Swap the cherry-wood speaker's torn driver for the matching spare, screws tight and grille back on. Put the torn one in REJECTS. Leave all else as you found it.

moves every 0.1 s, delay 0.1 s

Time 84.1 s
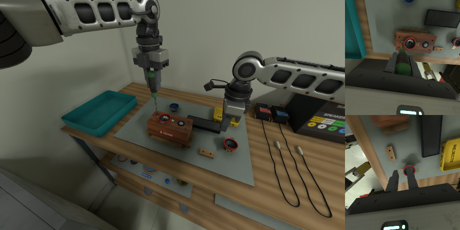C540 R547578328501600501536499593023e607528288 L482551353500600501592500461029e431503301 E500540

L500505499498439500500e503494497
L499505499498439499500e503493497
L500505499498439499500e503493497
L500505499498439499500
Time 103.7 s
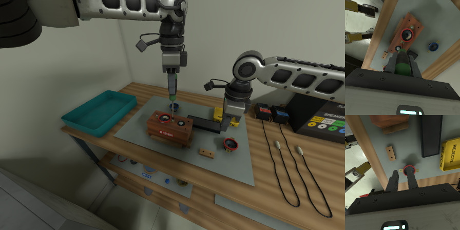C540 R547578327501600500536499593023e607527288 L499550346500600500514500599029e444495299 E500540

L501500500500560500500
L501500500501560499500
L501500500500559500500
L501500500500559500500
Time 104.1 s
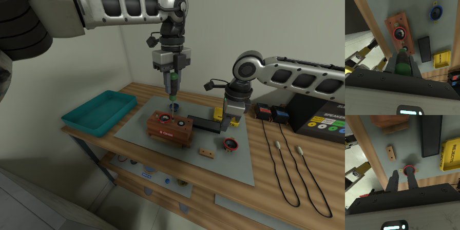C540 R547578328501600500536499593023e607527288 L499550346501600500586500551029e443499301 E500540

L501500499500560500500
L500500499501560500500e499504502
L500500499501560500500
L501500499500560500500
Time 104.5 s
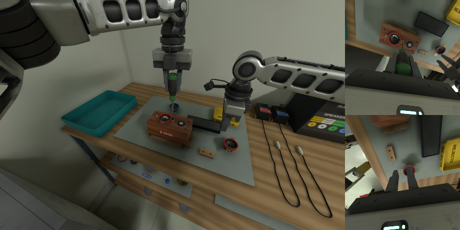C540 R547578327501600500536499593023e607527288 L499550346500600499594500465029e443502302 E500540

L501500499500560500500
L500500499500559500500
L499500499500559500500
L500500499500560500500
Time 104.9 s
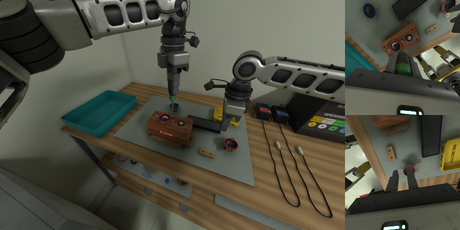C540 R547578327501600500536499593023e607527288 L500550345499600500531500405029e442505303 E500540

L500500499500560500500
L499500499500560500500e498502501
L498500499500560500500
L498499500500560500500
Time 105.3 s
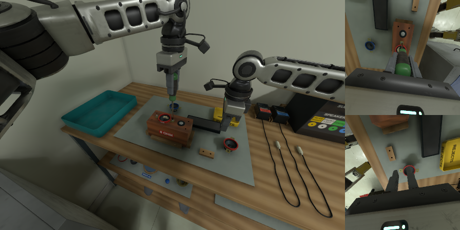C540 R547578328501600500536499593023e607527288 L499551345499600500445500417029e441508304 E500540

L499500501500559500500
L500501501500555500500
L500505500501535500500
L500509499500509500500
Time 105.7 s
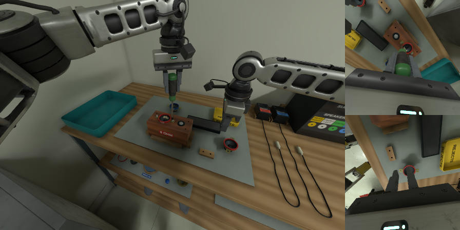C540 R547578327501600500536499593023e607528288 L499551345500600500402500479029e441510305 E500540

L500507500500477500500
L500507500499453500500
L501507500499442500500
L501506500499439501500
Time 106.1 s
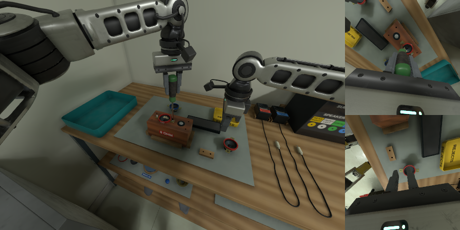C540 R547578328501600501536499593023e607528288 L499552345500600501406501465029e440510305 E500540

L501506501499439501500e504494498
L500506501499439500500
L500506501499439500500
L500506501498439501500
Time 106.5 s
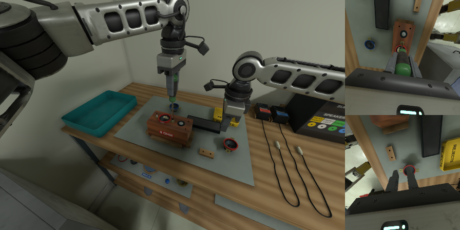C540 R547578328501600500536499593023e607528288 L500552345500600501458501409029e441508304 E500540

L500506501498439501500
L500506500499439501500
L500506500499439500500
L499506500498439500500e501494497
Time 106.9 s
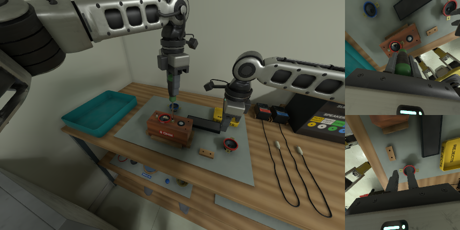C540 R547578328501600501536499593023e607528288 L500552346500600500555500416029e442506304 E500540

L499506500498439500500
L500506500498439500500
L500506500498439500500
L500506499498439500500
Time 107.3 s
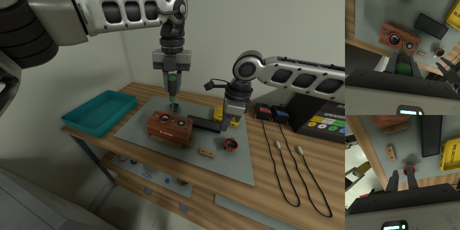C540 R547578328501600501536499593023e607527288 L499551346501600500600499491029e442502302 E500540

L500506499499439500500
L500506499499440500500
L500506499499440500500
L500506499499439500500e503490495
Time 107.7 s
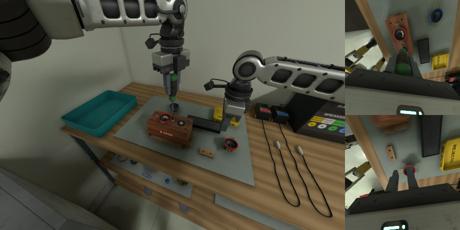C540 R547578328501600501536499593023e607527288 L499551346501600501569499572029e442499301 E500540

L500506499499439499500
L500506499499443499500
L500506500499464500500
L501506500499486500500
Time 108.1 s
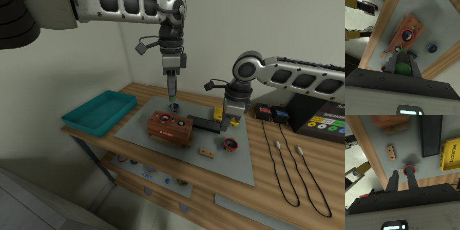C540 R547578328501600501536499593023e607528288 L498552346501600501489499599029e443495299 E500540

hold
hold
L501501500500501500500
L501496500500507500500
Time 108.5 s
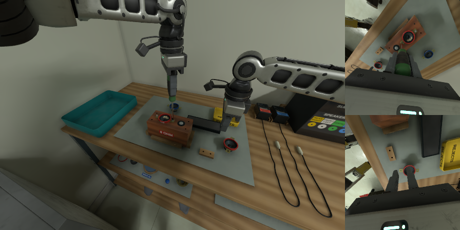C540 R547578328501600501536499593023e607528288 L499552346500600501477499597029e444494298 E500540

L501495501500526500500
L501497501500545500500
L500500501500555500500
L500500501500558500500
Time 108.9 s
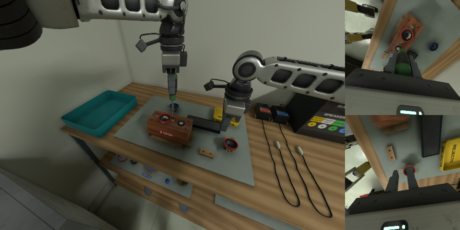C540 R547578328501600500536499593023e607527288 L499550346500600500514500599029e444496299 E500540

L501500500500559500500
L502500500500560500500
L501500500500560500500
L501500500501559500500
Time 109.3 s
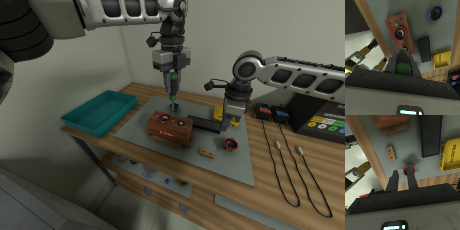C540 R547578328501600500536499593023e607527288 L499550346501600499579500561029e443500301 E500540

L501500499501559500500e499504502
L501500499500560500500
L501500499500560500500
L500500499500560500500
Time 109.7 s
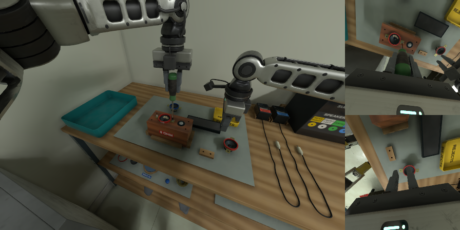C540 R547578328501600500536499593023e607528288 L500550346500600499594500465029e443503302 E500540

L500500499500560500500
L500500499500560500500
L500500499500560500500
L499500499500559500500
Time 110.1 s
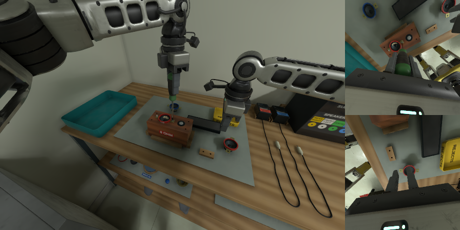C540 R547578327501600500536499593023e607528288 L500550345499600499531500405029e442506304 E500540

L499500499500559500500
L499500499500560500500e498502500
L499500499500560500500
L499499500500560500500
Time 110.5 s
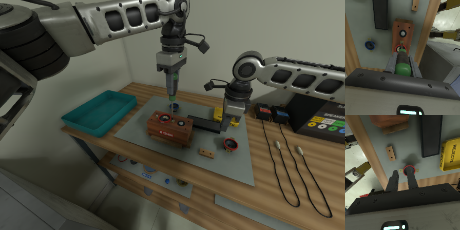C540 R547578327501600500536499593023e607528288 L499550345499600500455499411029e442508304 E500540

L499499500500560500500
L499501500500555500500
L499506500500535500500
L500509500500509500500
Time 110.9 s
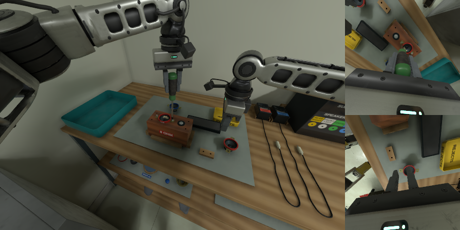C540 R547578328501600500536499593023e607527288 L499550345499600500401499488029e441510305 E500540

L500507500500477500500
L501507500499452501500
L501507501499441500500
L501506500499439501500
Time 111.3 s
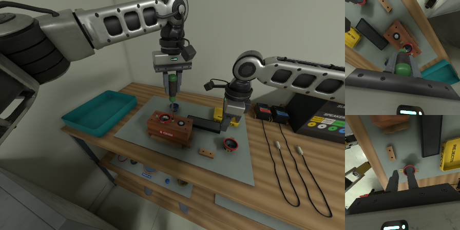C540 R547578328501600501536499593023e607527288 L499551345500600501406500465029e441510305 E500540

L500506500499439500500e500494498
L500506500499439501500
L500506501499439501500
L500506501498439501500
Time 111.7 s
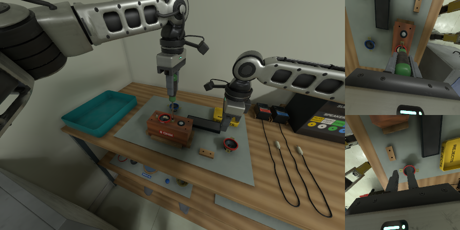C540 R547578328501600501536499593023e607528288 L500551345500600501469501405029e441508304 E500540

L500506501498439500500
L500506500499439500500
L500506500499439501500
L500506500498439500500
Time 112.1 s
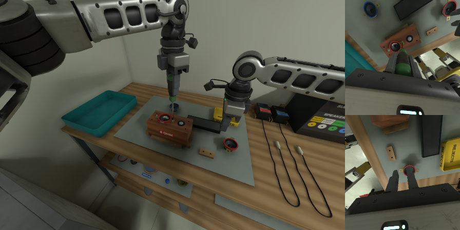C540 R547578328501600500536499593023e607528288 L500551346500600501555500417029e442506304 E500540

L499506501498439500500
L499506500498440500500e502493497
L500506500498440500500
L500506499498439500500
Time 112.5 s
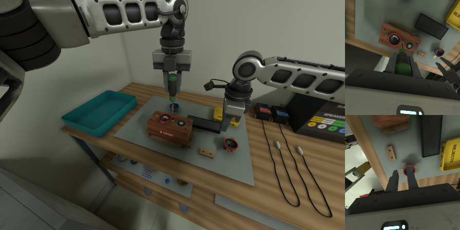C540 R547578328501600501536499593023e607528288 L499551346501600500598500480029e442503303 E500540

L500506499499439500500
L500506499499439500500
L500506499498439500500
L500506499499439499500
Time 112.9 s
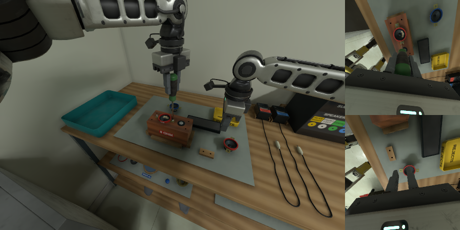C540 R547578328501600501536499593023e607527288 L499551346500600501569499572029e442499301 E500540

L500506499499439499500
L500506499499443499500
L501506500499464500500
hold
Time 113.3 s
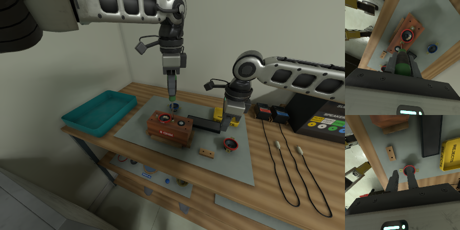C540 R547578328501600501536499593023e607527288 L498551346501600501489499599029e443496299 E500540

L501506500499497500500
hold
L500505500
L500501500500501500500
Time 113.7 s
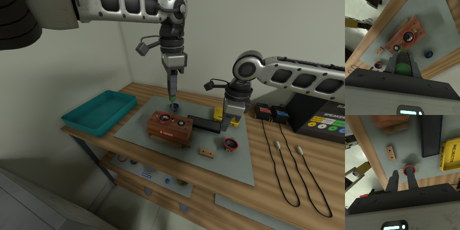C540 R547578328501600501536499593023e607527288 L499551346500600501478499597029e444495299 E500540

L500496500500506500500
L501495501500525500500
L501497501500545500500e499504503
L501500501500555500500
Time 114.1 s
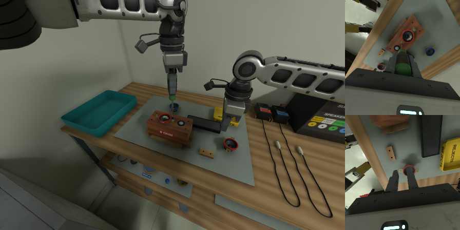C540 R547578327501600500536499593023e607527288 L499550346500600501487499599029e443495299 E500540

L500500501500558500500
L501500500500559500500
L501500500500560500500
L501500500500560500500
